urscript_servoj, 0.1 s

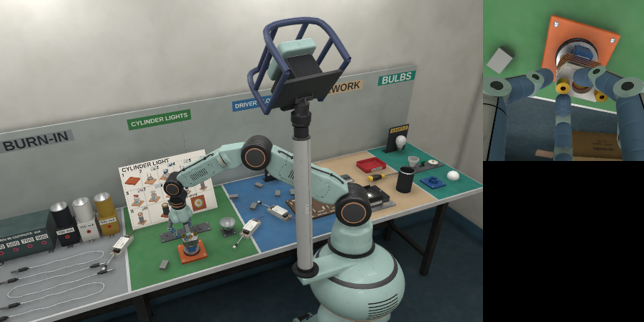R joints -61 52 65 -8 60 169, 294 565 107, 0 0 -100, -24 -97 0, 25, tips 0 -21 146, 18 10 146, -18 10 146. Torso joints 278. Base. Camera -864 642 1082, 83 -25 -49, -31 -95 -5
servoj([-1.0663, 0.9108, 1.1281, -0.1344, 1.0392, 2.9462])
rq_move(210)
set_thumb([0.000, -0.021, 0.146])
set_index([0.018, 0.010, 0.146])
set_middle([-0.018, 0.010, 0.146])
set_torso([0.278])
set_base([0.000, 0.000, 0.0000])

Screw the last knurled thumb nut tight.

servoj([-1.0675, 0.9092, 1.1288, -0.1338, 1.0411, 2.6462])
rq_move(209)
set_middle([-0.019, 0.011, 0.146])
set_base([0.000, 0.000, 0.0001])
